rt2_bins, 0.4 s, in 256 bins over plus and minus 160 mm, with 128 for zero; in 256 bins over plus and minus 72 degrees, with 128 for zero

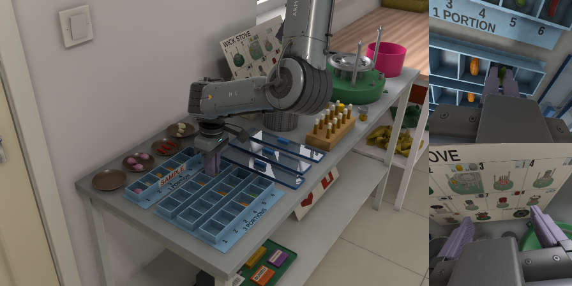R 349 -278 255, 48 -7 -87, 8 -99 12, 94. L 236 304 33, 0 0 -100, 6 -100 0, 11. Base. Camera -356 1075 739, 51 -67 -53, -80 -60 0

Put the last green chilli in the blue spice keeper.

0 128 128 128 128 128 128 0 128 128 117 128 128 128 217 128 128 128
